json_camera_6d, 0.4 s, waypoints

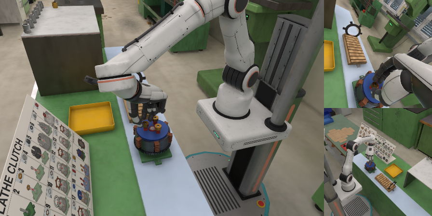R -66 43 805, 0 77 63, 50 -55 67, 21, tips 23 48 175, 34 88 177, 9 93 179, -14 59 86, -32 58 77. Base. Camera 1498, 4 -81 -59
{"arm": {"position": [-0.066, 0.043, 0.805], "rotation": [-0.868, -0.316, 0.382, 0.496, -0.548, 0.674], "gripper": 0.021, "thumb": [0.023, 0.048, 0.175], "index": [0.034, 0.088, 0.177], "middle": [0.009, 0.093, 0.179], "ring": [-0.014, 0.059, 0.086], "little": [-0.032, 0.058, 0.077]}, "base": [0.000, 0.000, 0.000]}

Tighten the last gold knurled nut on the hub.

{"arm": {"position": [-0.063, 0.045, 0.806], "rotation": [-0.913, 0.204, -0.353, -0.400, -0.612, 0.682], "gripper": 0.025, "thumb": [0.022, 0.044, 0.176], "index": [0.034, 0.090, 0.178], "middle": [0.009, 0.090, 0.178], "ring": [-0.014, 0.057, 0.092], "little": [-0.030, 0.055, 0.084]}, "base": [0.000, 0.000, 0.000]}
